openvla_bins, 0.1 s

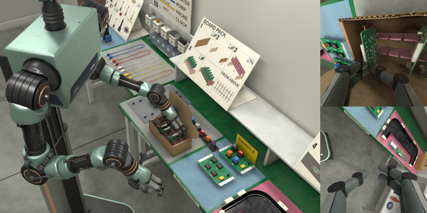R -21 294 1246, 49 64 60, 83 -14 -54, 20, tips 0 -19 145, 12 18 146, -12 18 146. L 99 117 1756, 50 76 42, -37 -25 89, 0, tips 0 0 142, 12 -13 148, -12 -13 148. Base. Camera 1341, 0 -75 -67

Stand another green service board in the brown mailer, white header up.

128 128 128 128 128 128 41 128 128 128 128 128 128 128 128 128 128 129 129 128 128 128 0 128 128 128 128 128 128 128 128 128 128 128 128
